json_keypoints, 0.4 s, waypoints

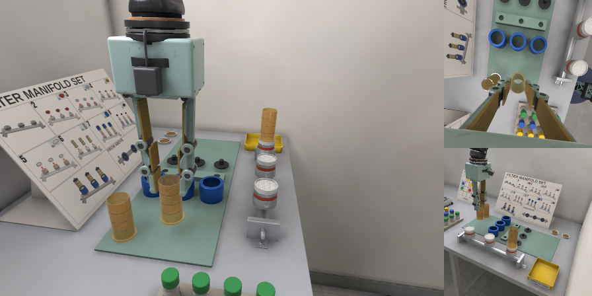R 733 -117 135, 1 0 -100, -100 -1 -1, 41. Camera 582 267 389, 13 -90 -43, -99 -15 2
{"arm": {"points": [731.7, -116.6, 254.9, 763.2, -116.3, 135.1, 701.9, -116.8, 134.7]}}

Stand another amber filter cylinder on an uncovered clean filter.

{"arm": {"points": [637.2, -218.4, 309.3, 666.5, -217.9, 189.4, 608.0, -218.4, 189.3]}}
